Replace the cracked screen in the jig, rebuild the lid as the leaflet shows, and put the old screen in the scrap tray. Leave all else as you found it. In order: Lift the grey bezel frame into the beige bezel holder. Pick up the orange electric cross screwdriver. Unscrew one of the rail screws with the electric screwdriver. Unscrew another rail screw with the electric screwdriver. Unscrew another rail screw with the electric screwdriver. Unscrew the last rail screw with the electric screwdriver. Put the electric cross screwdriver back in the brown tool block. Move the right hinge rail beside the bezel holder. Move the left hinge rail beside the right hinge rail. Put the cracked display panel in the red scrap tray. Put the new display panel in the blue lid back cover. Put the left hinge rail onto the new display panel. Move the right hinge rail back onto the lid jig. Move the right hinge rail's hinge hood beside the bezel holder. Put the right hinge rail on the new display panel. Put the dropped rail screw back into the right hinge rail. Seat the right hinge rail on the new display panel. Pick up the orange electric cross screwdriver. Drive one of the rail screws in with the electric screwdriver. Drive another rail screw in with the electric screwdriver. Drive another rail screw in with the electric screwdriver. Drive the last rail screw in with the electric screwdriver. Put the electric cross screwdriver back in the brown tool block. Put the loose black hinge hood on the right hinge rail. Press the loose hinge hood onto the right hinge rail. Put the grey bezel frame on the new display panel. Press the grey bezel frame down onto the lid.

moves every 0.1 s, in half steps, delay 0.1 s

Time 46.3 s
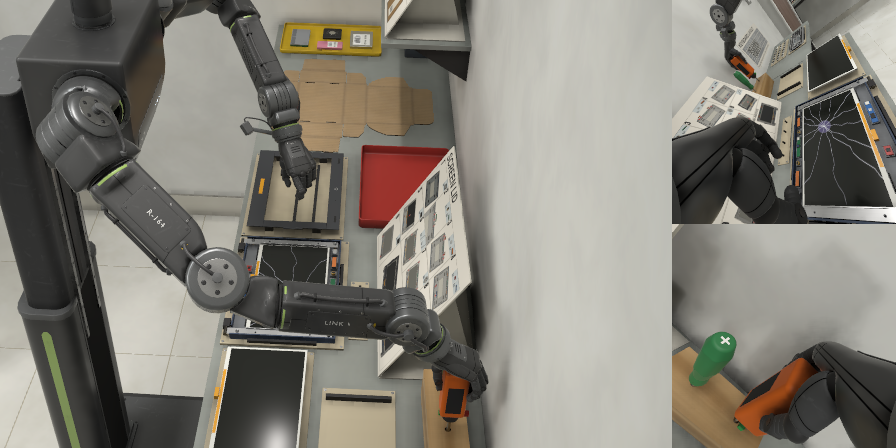C539 R555787498500600500600500503035t514514604i517562605m503562605r489560602l477557592e458730494 L482793629502600494455506589023t513485590i514436591m505463562r492467556l482467550e439713706

R498406498t503543481 L503502418458510483500t499505501i499494501
R494424501 L504502416456510484500t499503500i499497500
R470446502 L506504413456510484500t499506504i499494504
R438460504 L508502415456510482500t500502500i500499500
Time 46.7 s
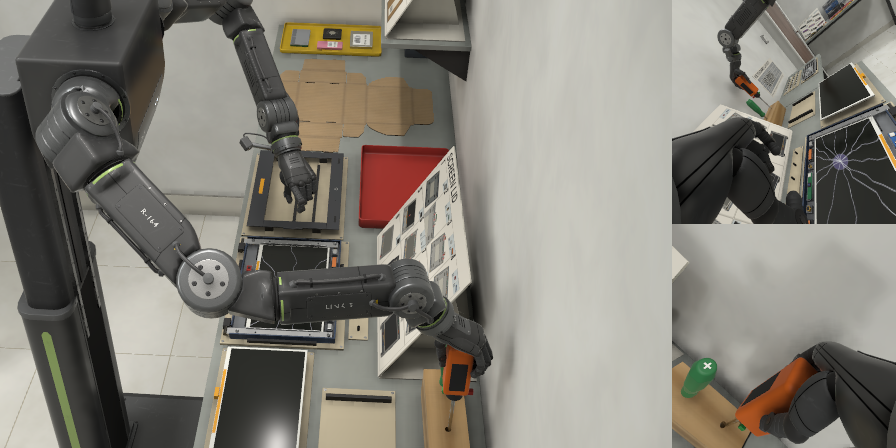C539 R555774498500600500600500503035t514514605i517562605m503562605r489560602l477557592e457727490 L483794616509596474461528588030t513490591i513431592m505463562r492467556l482467550e443717703

R401474504 L506502413456510482500t500506505i500494506
R375482505 L502502414456512482500t500503502i500497502
R361488510502496502500t502543480 L502502414456512482500t500507508i500495508
R359490519502490502500 L505504418458510483500t500503505i500498503
